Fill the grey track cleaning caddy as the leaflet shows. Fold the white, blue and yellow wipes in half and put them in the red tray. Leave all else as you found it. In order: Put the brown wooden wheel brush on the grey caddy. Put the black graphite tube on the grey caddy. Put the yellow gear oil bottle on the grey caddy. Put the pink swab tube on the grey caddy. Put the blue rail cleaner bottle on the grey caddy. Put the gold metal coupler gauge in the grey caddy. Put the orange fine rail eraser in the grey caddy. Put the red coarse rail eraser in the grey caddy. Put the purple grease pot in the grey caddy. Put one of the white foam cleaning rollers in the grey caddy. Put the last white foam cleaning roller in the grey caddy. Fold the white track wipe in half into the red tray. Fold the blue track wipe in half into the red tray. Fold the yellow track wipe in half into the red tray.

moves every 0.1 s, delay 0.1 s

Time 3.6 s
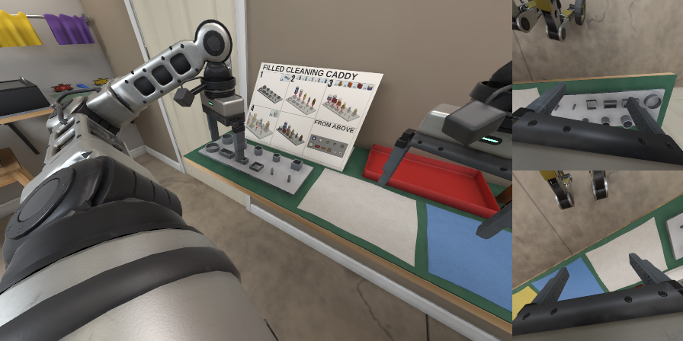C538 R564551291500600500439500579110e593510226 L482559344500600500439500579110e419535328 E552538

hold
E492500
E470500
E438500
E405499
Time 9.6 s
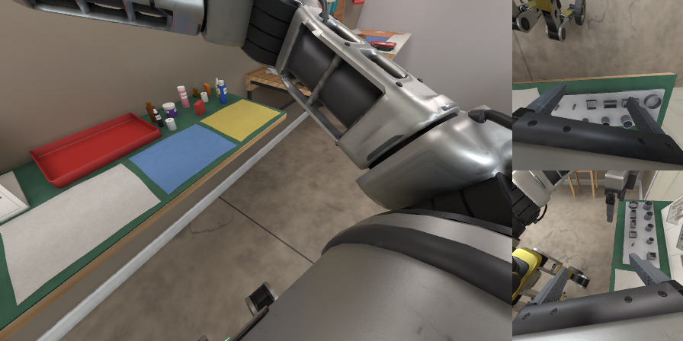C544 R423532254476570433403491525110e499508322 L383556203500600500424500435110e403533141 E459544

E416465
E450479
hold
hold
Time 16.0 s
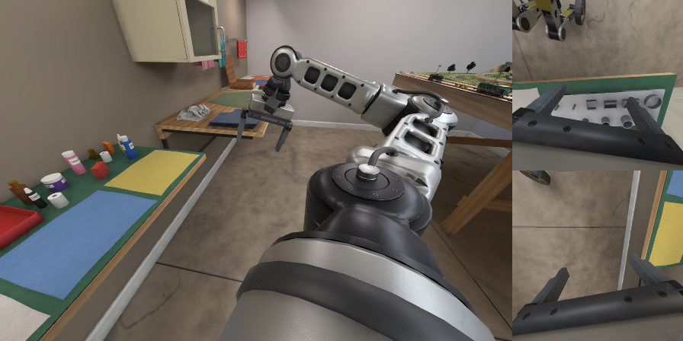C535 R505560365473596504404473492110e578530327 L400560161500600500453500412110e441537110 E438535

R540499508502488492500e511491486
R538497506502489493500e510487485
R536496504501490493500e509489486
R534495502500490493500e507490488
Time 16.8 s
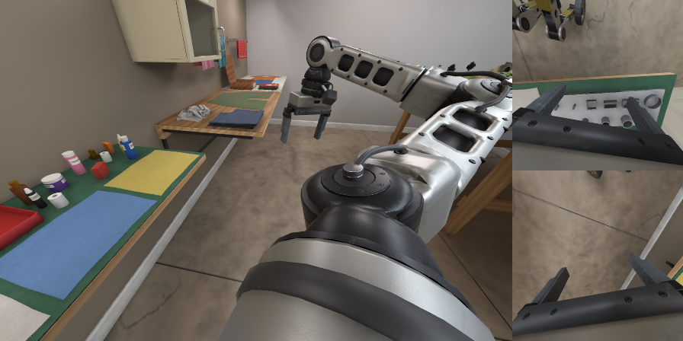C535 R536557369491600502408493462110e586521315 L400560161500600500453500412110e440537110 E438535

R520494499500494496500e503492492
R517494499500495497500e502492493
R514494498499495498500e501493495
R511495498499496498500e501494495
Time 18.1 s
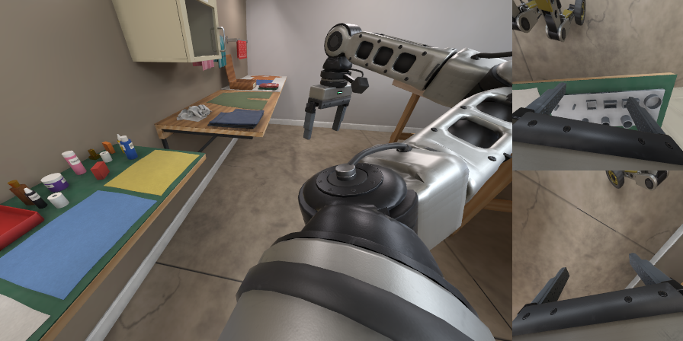C535 R550552368500600500414500449110e588515310 L400560161500600500453500412110e440537110 E438535

B516500518
B530501534
R497500501 L499501500 B543502549
R497500501 B552503561
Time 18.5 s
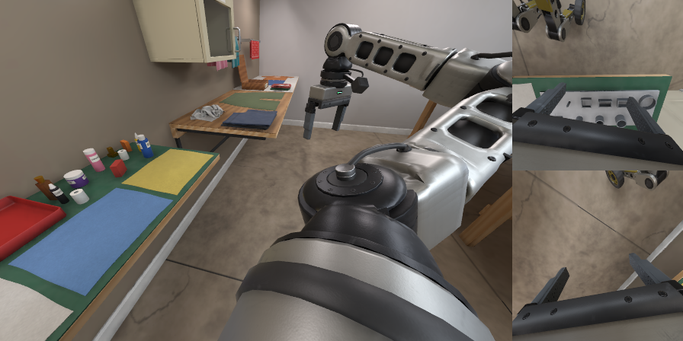C535 R549552368500600500414500449110e591515307 L400560161500600500453500412110e440537110 E438535

B558503568
R499500500 B560504570
L500500499 B559504568
B554503562
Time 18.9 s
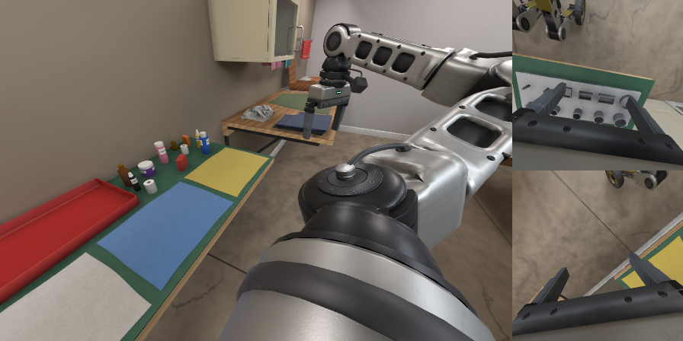C535 R549552369500600500414500449110e593515307 L400560160500600500453500412110e441537110 E438535

B545502552
B532502539
R502500499 L500500500 B518501523
B506500510
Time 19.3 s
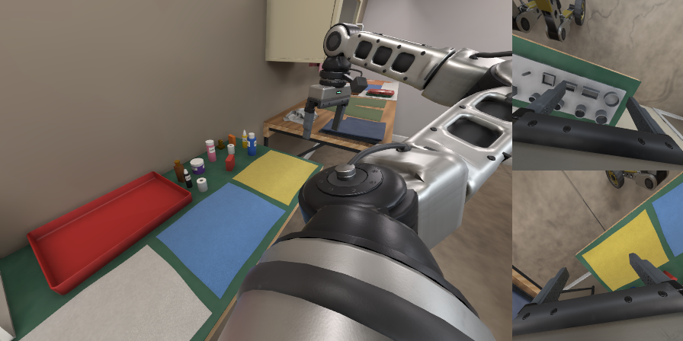C535 R549552368501600500414500449110e590515309 L400560160500600500453500412110e441537110 E438535

R503500499 L501499501 B500500509
B499500520
R499500500 B499500534
R498500501 B500500546
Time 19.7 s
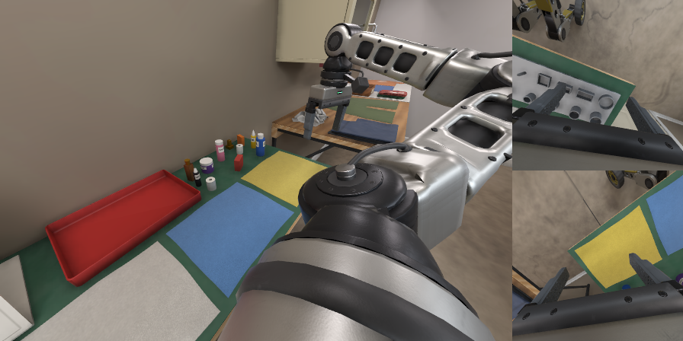C535 R550552368500600500414500449110e589515309 L400560161500600500453500412110e439537111 E438535

L501500499 B501500556
R499500500 B501500565
R499500500 B500500571
B500500575
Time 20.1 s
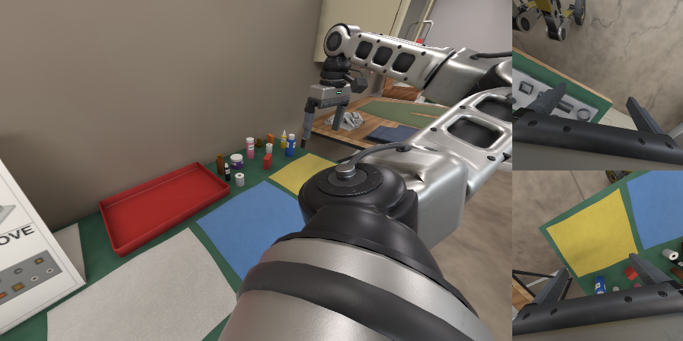C535 R549552368500600500414500449110e590515308 L400560160500600500453500412110e438537112 E438535

B500500577
B500500577
R500500500 B500500574
B500500569
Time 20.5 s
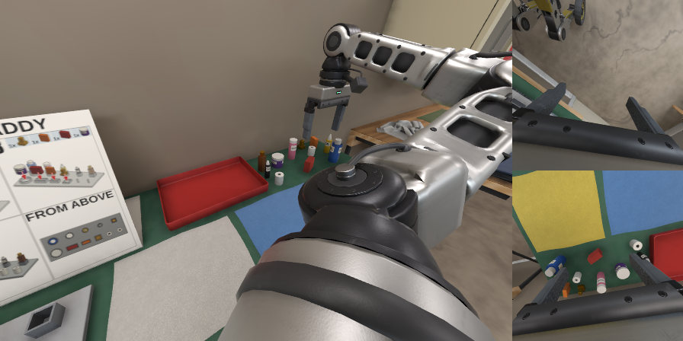C535 R549552369500600500414500449110e590515308 L400560160500600500453500412110e438537112 E438535

B500500563
B500500554
B500500544
R501500500 B500500532
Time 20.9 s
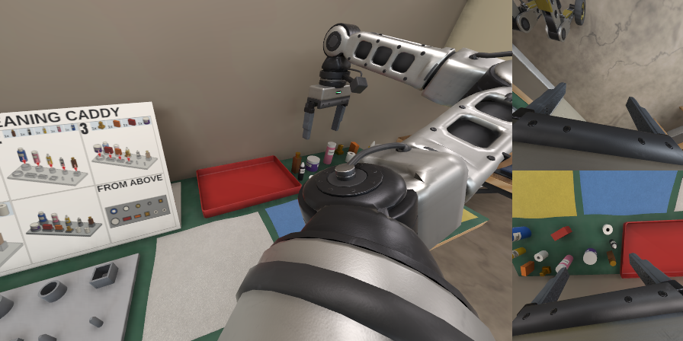C535 R549552369500600500414500449110e589515309 L400560160500600500453500412110e439537111 E438535

B500500520
R501500500 L499500501
R501500500
hold
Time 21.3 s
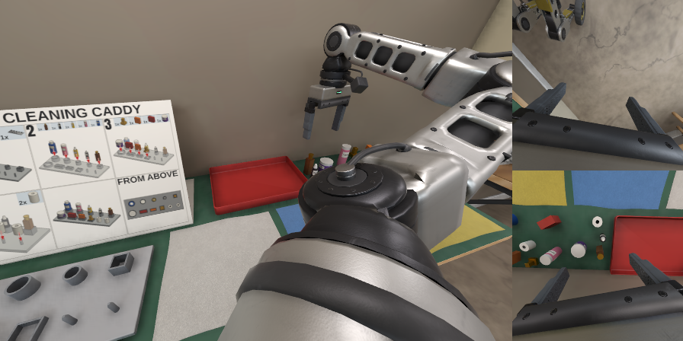C535 R549552368500600500414500449110e588515310 L400560161500600500453500412110e441537110 E438535

hold
hold
E503501
E519504
E548511
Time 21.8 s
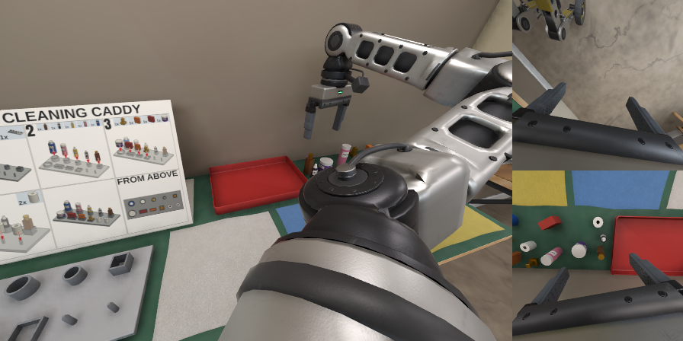C535 R552552368500600500413500451110e589515308 L399560163500600500451500413110e438537111 E439535

E582519
E613526
E633530
E640531
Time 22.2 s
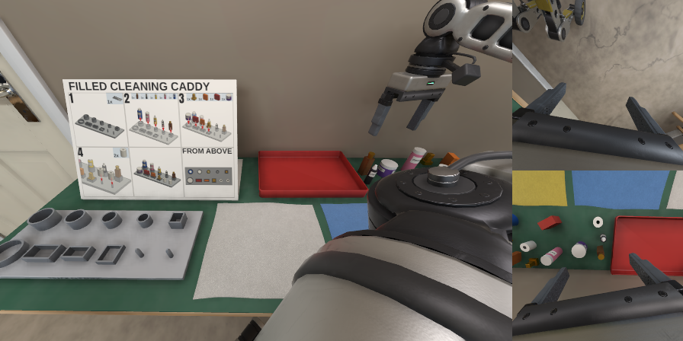C540 R596550343500600500402500482110e612513275 L384558201500600500425500434110e404535139 E459540

E631530
E609525
E575517
hold
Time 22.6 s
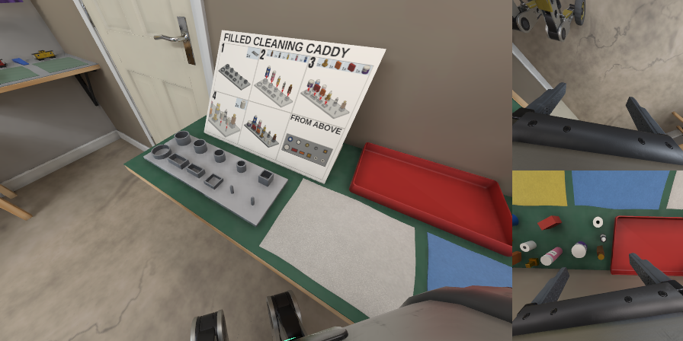C547 R643547278500600500406500535110e621510212 L387555266500600500402500482110e373532203 E490547

hold
hold
hold
hold
hold
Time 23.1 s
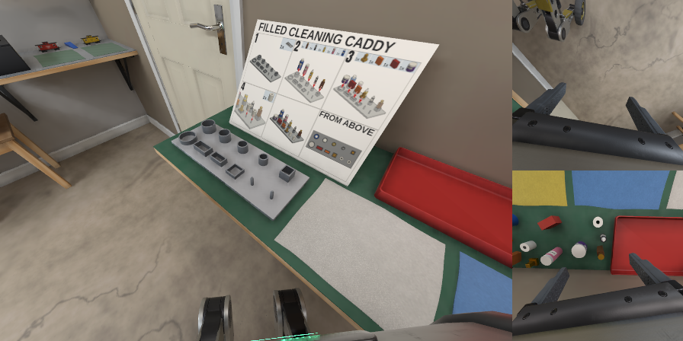C548 R647547265500600500410500544110e619510201 L391555277500600500400500492110e371531215 E495548

hold
R501509503500500500460e499495501
R501518507500500500460e499492503
R502526509500500500460e501497504
R502531510500499500463
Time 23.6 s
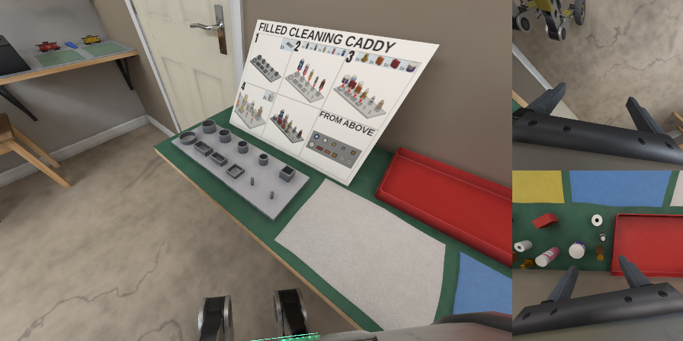C548 R648554267500600500410500544066e619508202 L391555277500600500400500492110e371531215 E495548

R502535508
R501537505
R501534502
R500529501
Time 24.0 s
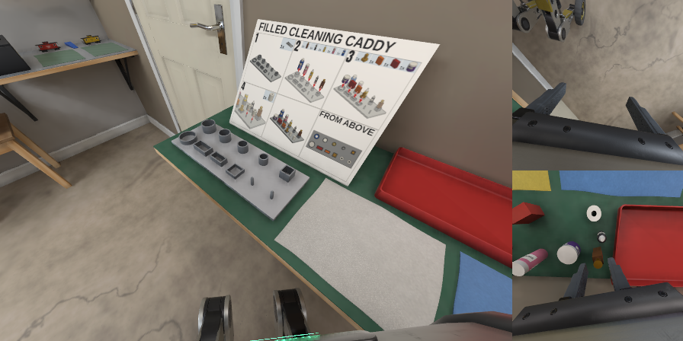C548 R648567270500600500410500543038e620510203 L391555277500600500400500492110e371531215 E495548

R500523500
R500517500
R500509500
hold
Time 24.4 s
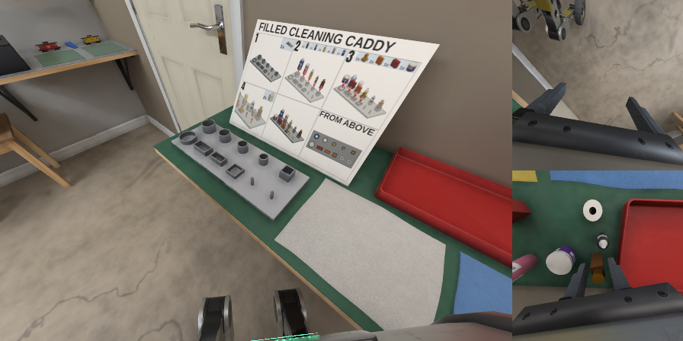C548 R648576270500600500410500543038e621512204 L391555277500600500400500492110e371531215 E495548

hold
hold
R500499500500500500495
hold
R500500500500500500495
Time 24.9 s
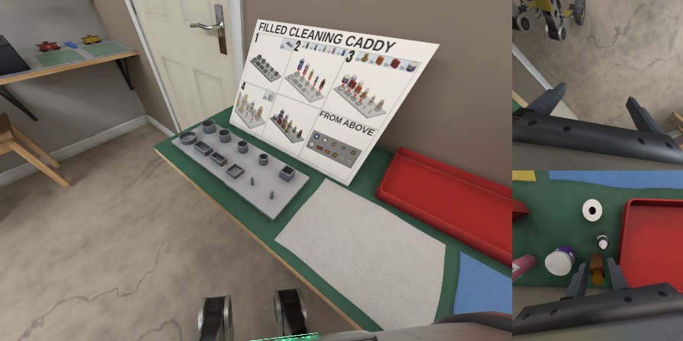C548 R648576270500600500410500543033e621512204 L391555277500600500400500492110e371531215 E495548

hold
R500500500500500500495
hold
R500500500500500500495
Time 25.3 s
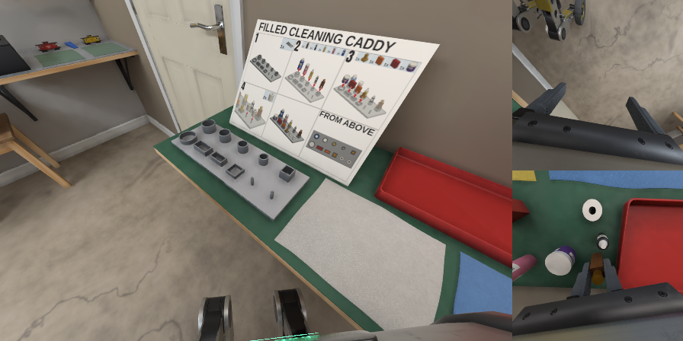C548 R648576270500600500410500543023e621512204 L391555277500600500400500492110e371531215 E495548

hold
R500500500500500500495
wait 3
R500491500
R500481500
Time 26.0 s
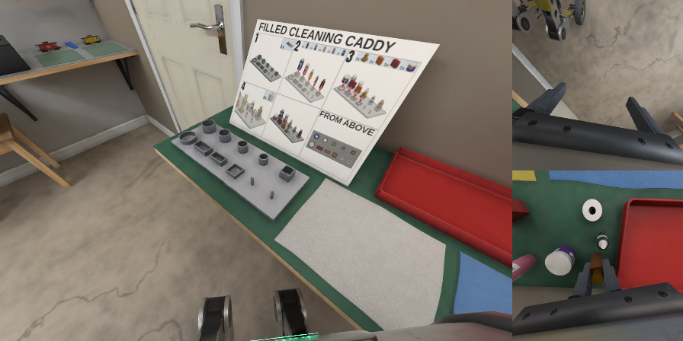C548 R648576270500600500410500543019e621512204 L391555277500600500400500492110e371531215 E495548

R500472499
R498468501
R490469506500498500500
R480475511500495500500
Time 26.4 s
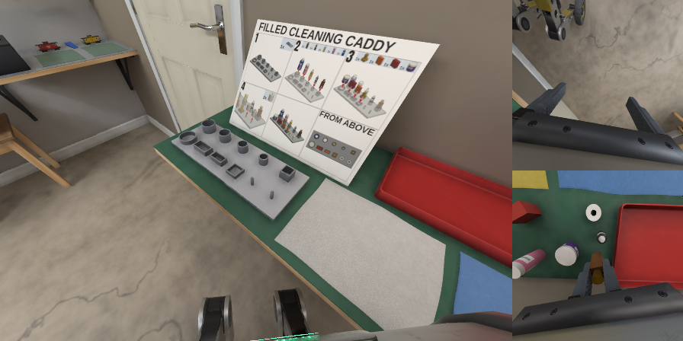C548 R648565270500600500410500543019e620510203 L391555277500600500400500492110e371531215 E495548

R470486517500490500500
R463495521500486501500
R459499524500484501500e509507516
R456499525500484500500
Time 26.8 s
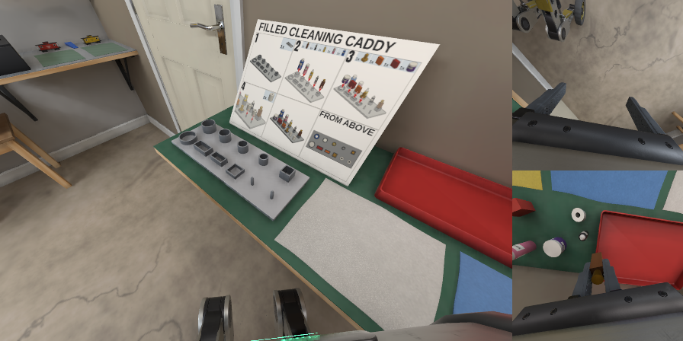C548 R636558276500600500405500531019e621509206 L391555277500600500400500492110e371531215 E495548

R455499525500484500500
R454499524500484500500
R454499523500484501500
R453499521500484501500
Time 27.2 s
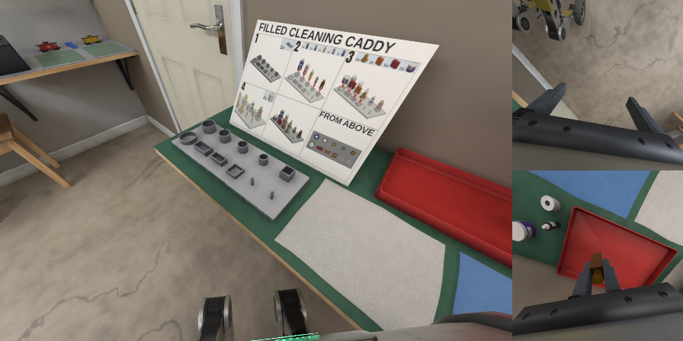C548 R617558287501600500400501507019e626513216 L391555277500600500400500492110e371531215 E495548

R452500520500484501500
R451500518500484500500
R451500516500484500500
R450500514500484501500
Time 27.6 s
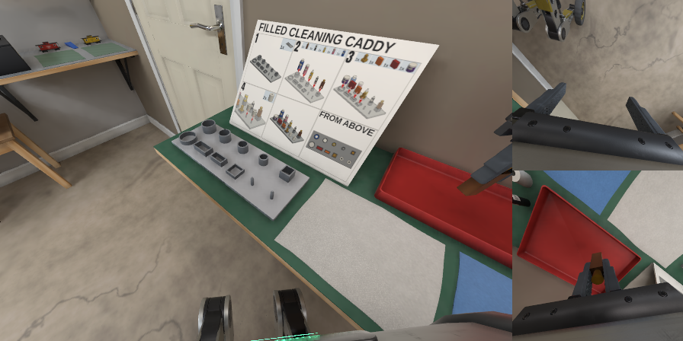C548 R596558296500600500401500483019e630521235 L391555277500600500400500492110e371531215 E495548

R450500512500484501500
R449500511500484500500e483522560
R449500510500484500500e479507554
R449499509500484500500e477502550
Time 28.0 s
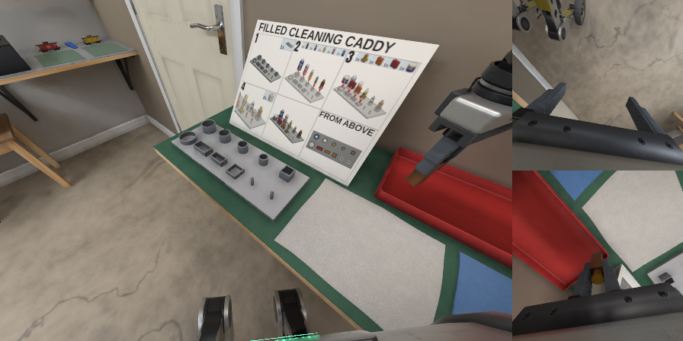C548 R572558302501600500409500458019e623534266 L391555277500600500400500492110e371531215 E495548

R450500509500484501500e474499546
R451500510500483501500e471490542
R451500511500486501500e472482537
R451500513500489501500e470477532
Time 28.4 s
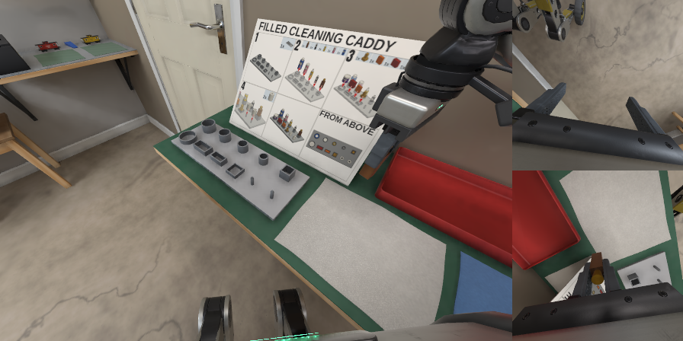C548 R553557305500600500421500439019e614532281 L391554277500600500400500492110e371531215 E495548

R452500515500492500500e467473530
R453500516501493500500e466473526
R456501517501493501500e466479522
R461502516500493501500e467487519
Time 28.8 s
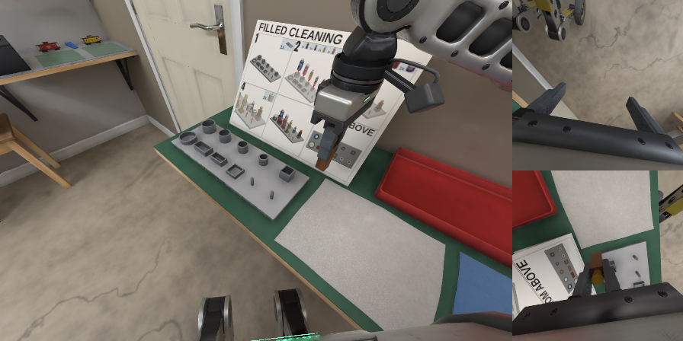C548 R533558311501600500430501429019e600522295 L391555277500600500400500492110e371531215 E495548

R472509513500495501500
R482517508
R492519504
R498515501
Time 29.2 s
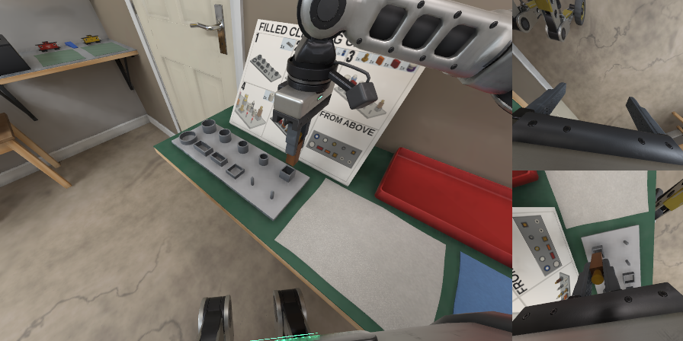C548 R520561317500600500435500424019e589520301 L391555277500600500400500492110e371531215 E495548

R500509500
hold
hold
hold
